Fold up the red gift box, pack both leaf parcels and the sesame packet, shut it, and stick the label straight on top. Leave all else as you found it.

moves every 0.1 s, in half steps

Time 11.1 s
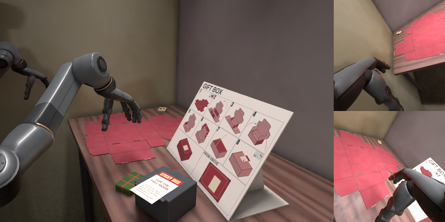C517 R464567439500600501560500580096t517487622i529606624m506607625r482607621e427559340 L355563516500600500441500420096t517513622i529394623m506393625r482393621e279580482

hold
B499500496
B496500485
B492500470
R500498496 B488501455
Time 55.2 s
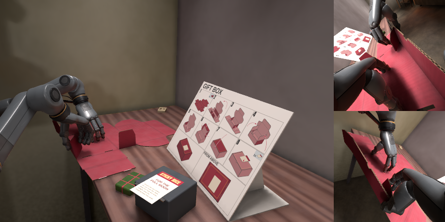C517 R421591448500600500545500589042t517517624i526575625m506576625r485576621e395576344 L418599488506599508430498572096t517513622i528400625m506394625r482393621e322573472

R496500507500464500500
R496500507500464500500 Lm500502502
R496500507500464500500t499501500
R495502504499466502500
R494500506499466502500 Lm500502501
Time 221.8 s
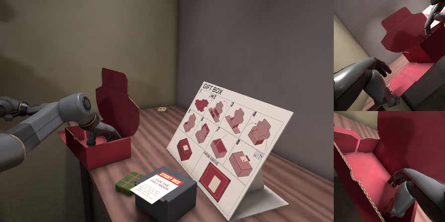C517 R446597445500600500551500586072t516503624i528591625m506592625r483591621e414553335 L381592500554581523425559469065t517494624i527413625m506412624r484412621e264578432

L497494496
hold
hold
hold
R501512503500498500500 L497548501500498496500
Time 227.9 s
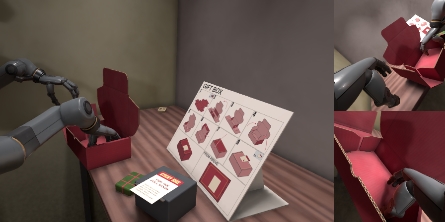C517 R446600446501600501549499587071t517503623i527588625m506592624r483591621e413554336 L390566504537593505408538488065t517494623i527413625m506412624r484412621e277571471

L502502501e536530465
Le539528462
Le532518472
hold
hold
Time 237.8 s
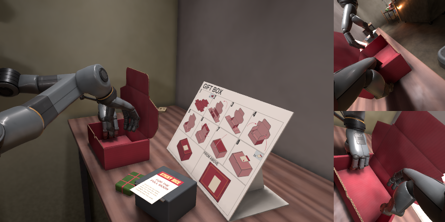C517 R462576446500600500562500579051t517513624i527581625m506581624r484582621e420543341 L437598486500600500450500587008t516459620i525435624m506435623r486435620e347543476

Li500503499
Lm500503499
Li500503499
Lt501497499
R502498497500494500500t500506500i499494500m500495500r501494500 Lt501505501i500497500m500496500r500495501
R506496490497478501500t500510500i499490500m500490500r501489500 Lt501515503i501493501m500493501r499494501
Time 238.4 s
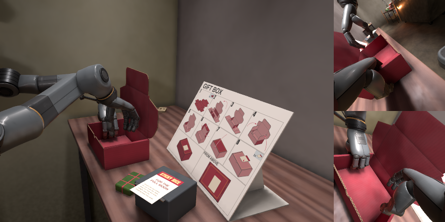C517 R462576446500600499558500581047t517515624i526578625m506579625r485579621e420543341 L437598486500600500450500587010t517461620i525435623m506435623r486432620e347543476

R510496485497468501500t500511499i500494500m500497500r501494500 Lt501519503i501492501m500492501
R511496483497466501500t499500500i500499500m500499500r500499500
R509496484497466501500t500502500i500497500m500497500r500498500 Lt500507501m500498501
R509494484497466501500t501509498i499492498m500495499 Lr500499500
R507496488498474499500t503526493i499484496m500491498e508480493
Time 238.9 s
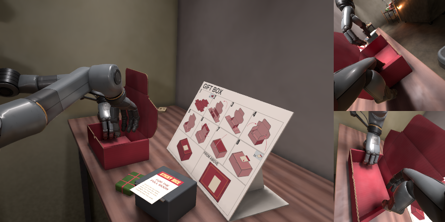C517 R465575441500600497530503595028t517526623i526569624m506571624r485572621e422539338 L437598486500600500450500587033t517478623i526428624m506428624r485428621e347543476

R503498495500486500500t500499500i500499500m500499500
Rt499493502i500505502m500500501r500499500
hold
hold
R504498493498486499500 L499482497500498500500t500498500r500501500
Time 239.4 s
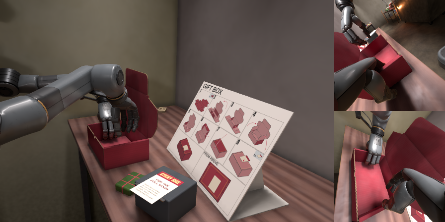C517 R465575441500600496525503597030t517524623i526571625m506570625r485571621e423537338 L437598486499600500450500587033t517478623i526428624m506429625r485428621e347543476

R508498486497470501500 L500464496t500494499i500502500m500502500
R511498483497464501500 L499456497500498500500t500499500i500500501m500501500
R510500485496464500500 L500456496i500501500
R509500484496464500500 L499458497
R509496484497464501500 L500456500
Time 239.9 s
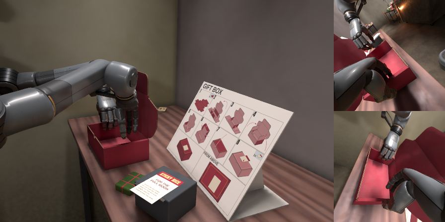C517 R468575436502600493492507599031t517523624i526571625m506570625r485571621e424534340 L437586485500600500449500586030t517476623i526430624m506430625r485429621e345543479

R509496484497464501500 L500456500
R508496486497462501500 L500458500t500501500
R509500484497464501500 L499466506503500502500
R510500485497464501500 L497474517509500505500
R510510485496466500500 L496484520512500507500
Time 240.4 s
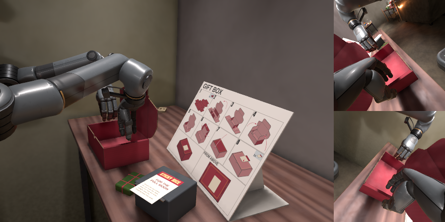C517 R471575432504600492459509591031t517523624i526571625m506570625r485571621e425530347 L437577487497600505449495586031t517477623i526430624m506430625r485429621e346539480

R509516489497470498500 L496492520512500507500
R504514493498482499500 L497500514
L499500506503500502500
hold
L499498497500500500500
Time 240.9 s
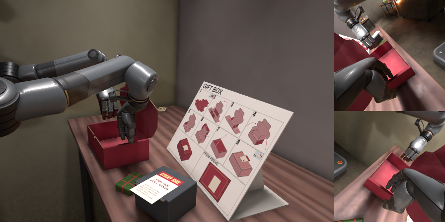C517 R472577431506599491449511585031t517523624i526571625m506570625r485571621e425529351 L436576490494599509449489585031t517477623i526430624m506430625r485429621e347537481

R500500500 L499500497
R502510501 L500510500
R502520501 L499520502
R500526500 L499524502
R500526500 L500522500
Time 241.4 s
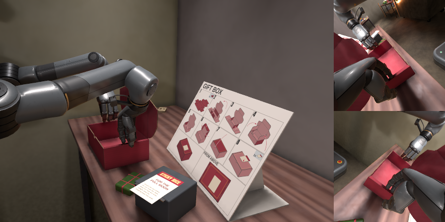C517 R472580431506599492449510586030t517523624i526570625m506569624r485571621e425530351 L436579490495599509449490585030t517477623i526431624m506430624r485429621e346538480

R501528498m500501500 L499528502
R502536497i500501500 L498536503i500498501
R505538496i500502500m500503501 L500536504i500496502m500498501
R505536496i500503501m500504502 L499536506m500497501
Ri500504501m500505502 Li501494502m500496501
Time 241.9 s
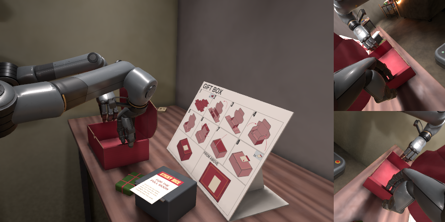C517 R471581432506600494449509586028t517523624i525568623m506567623r485571621e424531352 L436580489497600508449492585028t517477623i525434623m506432624r485429621e347538480

Ri500505502m500506503 Li501492503m500495502
Ri500506502m500507503 Li501491503
Rm500508503 Lm500495502
Ri501507502m500508503 Li501490503m500495502
Rm500509504 Li501489502m500494501
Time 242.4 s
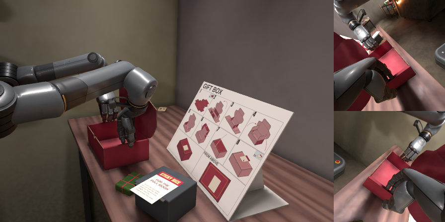C517 R471581431506600494450509586029t517523624i526569624m506569623r485571621e424531352 L436580489497600508449492585029t517477623i525433624m506430624r485429621e347538480

Ri501507502 Li501489502
Rm500509504 Li501489502m500495501
Ri501507502 Li501489502
Rm500509504 Li501488502
Ri501507502
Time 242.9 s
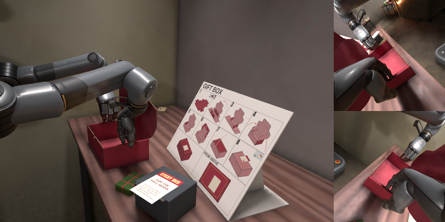C517 R472581431506600494450508586030t517523624i526570625m506569624r485571621e424531352 L436580489497600508449492585031t517477623i525432624m506428624r485429621e347538480

Rm500509504 Li501487503m500497502
R504530497t500496500i501511501m500513504r500503500 L500530504m500498502
R504510497t500491500i502518500m500520503r499509500 L499510506
R504488497t500486500i502526499m500527502r499514500 L499490506i501487502
R502468501t500483500m500534499r499516500 L500470504i501489500
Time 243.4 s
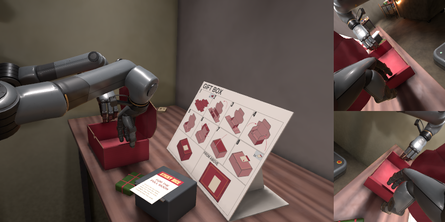C517 R472579431505599491449510586060t517513624i528590625m506590627r484581621e425531351 L436578491494600508449490585038t517477623i527420627m506426626r485429621e346538481

R507456488t500481500i501512499m500520497r498518500 L496454503502494501500i500505498m500501499
R523468451t500481500i501509500r498517500e509480475 L488466500501480498500i499510498m500503498
R542488420500502500500t500482498i501510499m500506500r498518500e508484461 L485486503499468497500
R546504418502512501500m500503501 L485498506497464496500
R539510430502524501500 L485498506499462497500
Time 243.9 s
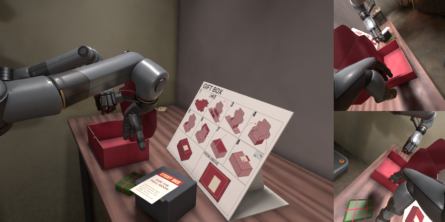C517 R481574415505600492455510589096t516488622i529605624m506607625r482606621e426527343 L433572491495600507430492571032t517477623i526429625m506429624r485429621e340543484

R523510451502532501500 L481498505499462497500
R510506469504536500500i500501500 L482494504497462496500i500501500
R504508477505536498500 L481496505499462497500
R503510481504536500500 L483496506499462497500
R503510483504538500500 L485496506499462497500
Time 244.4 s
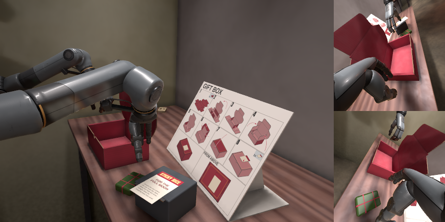C517 R484576408502600494487506599096t516487622i529605624m506607625r482607621e424531328 L428570493496600504409495541032t517477623i526429625m506429624r485429621e329551485

R502510485504538500500 L484498505499464497500
R500510484504538500500 L482496504499464497500
R499510486504538500500e486502456 L484496505499462497500
R499510486504536500500 L484496505499462497500
R499512486503536499500 L484496505499462497500
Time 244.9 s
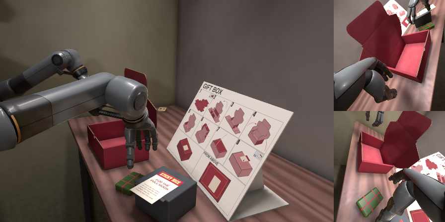C517 R484579404501600498519502598096t516487622i529605624m506607625r482607621e420533316 L424569494498600502401497510032t517477623i526430625m506429624r485429621e322558483

R498512487503538499500 L484496505499464497500
R498514487504538500500 L484496505499462497500
R494524490504534500500 L482496504499462497500
R494530494503528499500 L485498503499468497500
R495520497503516499500 L492498502498482499500
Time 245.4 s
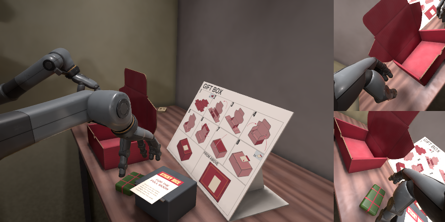C517 R483584401501600501551499586096t516487622i529605624m506607625r482607621e416536309 L420568495501600500403501474032t517477623i526430625m506429624r485429621e318562481

R497506501
hold
hold
hold
R491520504500498500500
R483538509500496500500
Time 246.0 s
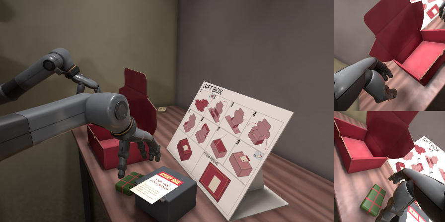C517 R483585401501600502551498586096t516487622i529605624m506607625r482607621e415537308 L419568495500600500404500473032t517477623i526430625m506429624r485429621e318563480

R485548510
R489548508
R490550506
R494546503
R496530503
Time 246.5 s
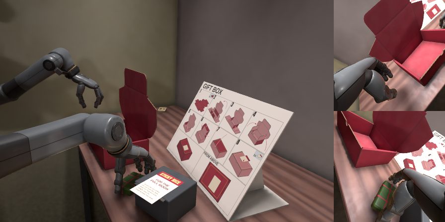C517 R479599404501600502550498587096t516487622i529605624m506607625r482607621e413543310 L419568495500600500404500473032t517477623i526430625m506429624r485429621e318563480

hold
hold
hold
Rt500505502i499495501m500495500r500495500
hold
Ri500496501
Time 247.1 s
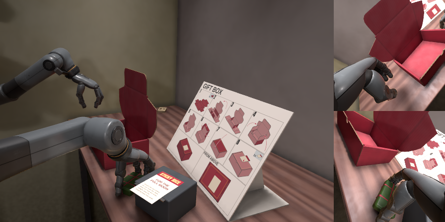C517 R479600404501600502550498587095t516490623i528600625m506603625r482603621e413543310 L419568495500600500404500473032t517477623i526430625m506429624r485429621e318563480

Ri500503499m500496500r500496500
Rt500501501m500496500r500496500
Rm500496500r500496500
Rm500496500r500496500
Rm500496499r500495500
Rm500496500
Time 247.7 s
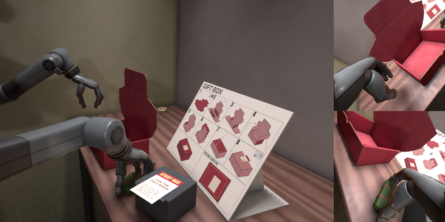C517 R479600404501600502550498587092t516490622i528601625m506597625r483596621e413543310 L419568495500600500404500473032t517477623i526430625m506429624r485429621e318563480

Rm500495500r500495500
Rm500495500r500495500
Rm500495500
Rt500503501i500501500m500501500r500501500
Rt500508502i500499500m500501500r500501500
